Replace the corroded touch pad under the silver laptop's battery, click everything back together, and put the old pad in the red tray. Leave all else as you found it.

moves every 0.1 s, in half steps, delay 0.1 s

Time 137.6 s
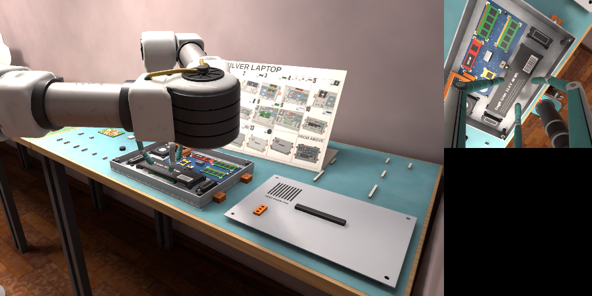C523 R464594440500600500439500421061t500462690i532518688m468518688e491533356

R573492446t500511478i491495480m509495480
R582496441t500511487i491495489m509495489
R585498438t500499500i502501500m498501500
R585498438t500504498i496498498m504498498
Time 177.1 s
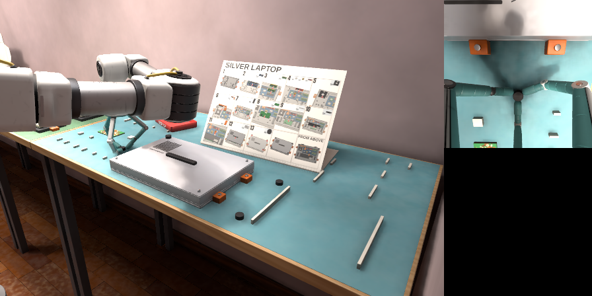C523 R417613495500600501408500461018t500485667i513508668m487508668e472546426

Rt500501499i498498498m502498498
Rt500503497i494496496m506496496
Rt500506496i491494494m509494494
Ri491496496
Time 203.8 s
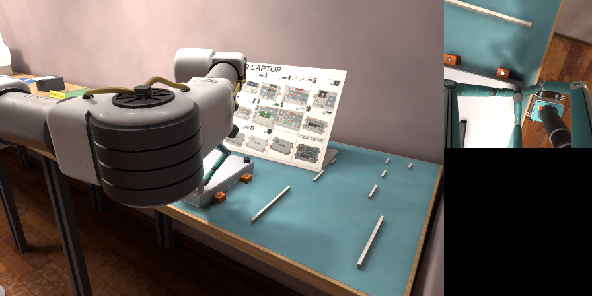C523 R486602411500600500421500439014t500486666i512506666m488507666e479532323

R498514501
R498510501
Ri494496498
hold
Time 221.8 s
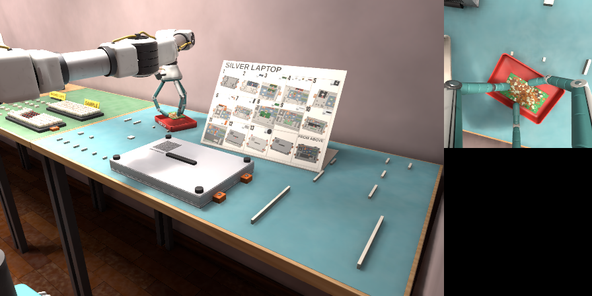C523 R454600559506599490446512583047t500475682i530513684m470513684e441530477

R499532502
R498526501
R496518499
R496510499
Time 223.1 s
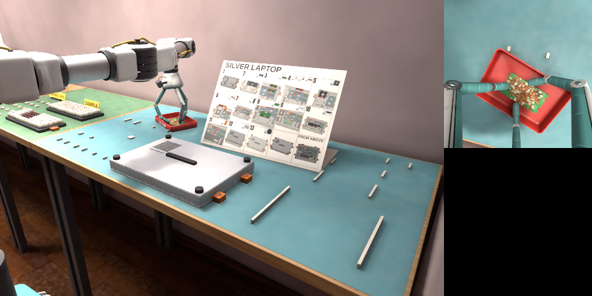C523 R454606560507599490446512583052t500469686i530515687m470514687e441532477

R496452499
R495448497
R495448495
R488448487502500501500
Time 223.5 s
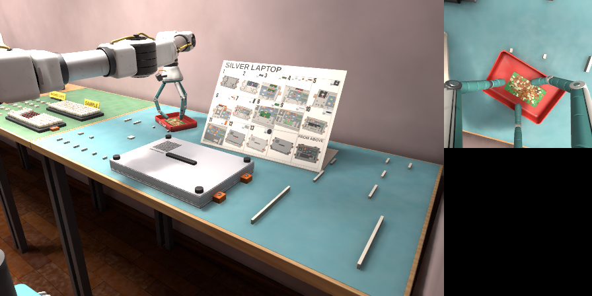C523 R454598560507599490446512583065t500462690i534520691m466520690e440528477

R479450475507500504500
R467454461510500508500
R461458454513500509500
R462464456513500509500
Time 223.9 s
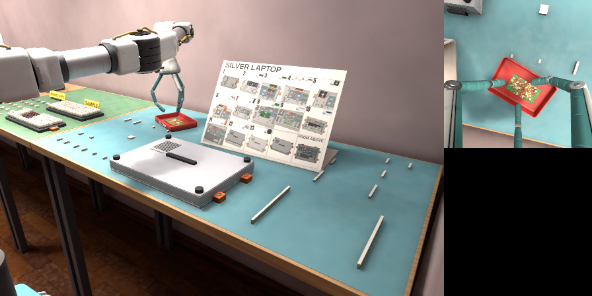C523 R451590556504600494446507584065t500462690i534520691m466520690e448526469

R470472464510500508500
R480482478
hold
hold
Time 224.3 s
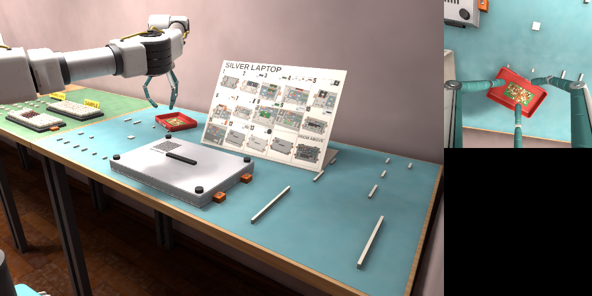C523 R446586551500600500446500584065t500462690i534520691m466520690e454526462

hold
hold
hold
hold
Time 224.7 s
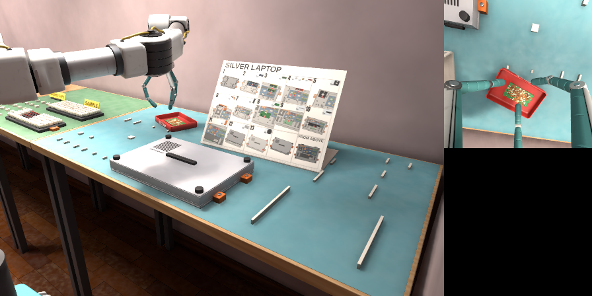C523 R446586550500600500446500584065t500462690i534520691m466520690e453526462

hold
hold
hold
hold
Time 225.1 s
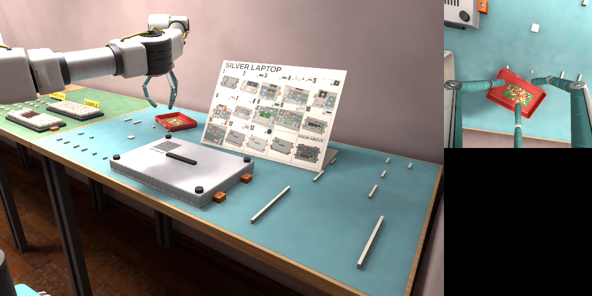C523 R446586550500600500446500584065t500462690i534520691m466520690e453526462

done
